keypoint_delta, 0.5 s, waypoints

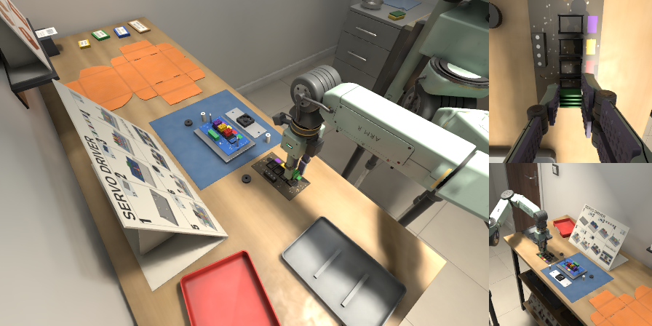R 133 513 389, 0 100 0, 76 0 65, 23. Base. Camera 564, 1 78 62, 100 -1 0

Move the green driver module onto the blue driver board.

R460438532505501504497501498 B500500500
